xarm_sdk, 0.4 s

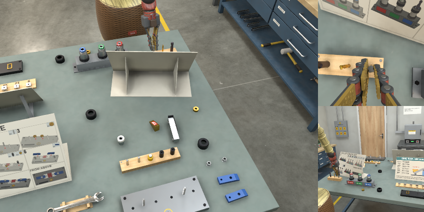R 552 15 84, 31 1 -95, 4 -100 0, 10. Base. Camera 1791 -471 1146, -59 26 -76, 36 93 4
arm.set_servo_cartesian([551.8, 15.2, 83.5, 179.7, -18.0, 2.2])
arm.set_gripper_position(66)
base.move(0.0, 0.0, 0.0)

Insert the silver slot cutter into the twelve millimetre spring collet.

arm.set_servo_cartesian([551.7, 15.7, 103.4, 179.8, -18.0, 2.2])
arm.set_gripper_position(2)
